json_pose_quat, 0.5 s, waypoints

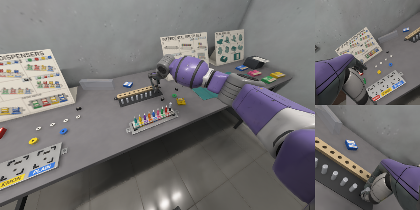R 687 -253 46, 0 1 -100, 100 0 0, 1, tips 15 34 124, 16 56 125, 6 44 70, -10 41 62. L 379 358 322, 0 0 -100, -100 0 0, 96, tips 15 12 123, 21 -106 124, 4 -106 125, -13 -107 122. Base. Head -25 45. Camera 185 -35 442, 64 -31 -70, -43 -90 0
{"right": {"position": [0.687, -0.253, 0.046], "rotation": [0.002, -0.709, -0.705, -0.003], "gripper": 0.001, "thumb": [0.015, 0.034, 0.124], "index": [0.016, 0.056, 0.125], "middle": [0.006, 0.044, 0.070], "ring": [-0.010, 0.041, 0.062]}, "left": {"position": [0.379, 0.358, 0.322], "rotation": [0.000, 0.707, -0.707, 0.000], "gripper": 0.096, "thumb": [0.015, 0.012, 0.123], "index": [0.021, -0.106, 0.124], "middle": [0.004, -0.106, 0.125], "ring": [-0.013, -0.107, 0.122]}, "base": [0.000, 0.000, 0.000], "head": [-0.445, 0.778]}

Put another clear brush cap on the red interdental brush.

{"right": {"position": [0.614, -0.245, 0.120], "gripper": 0.000, "thumb": [0.016, 0.040, 0.122], "index": [0.017, 0.050, 0.123], "middle": [0.007, 0.044, 0.066], "ring": [-0.010, 0.042, 0.058]}, "head": [-0.443, 0.777]}
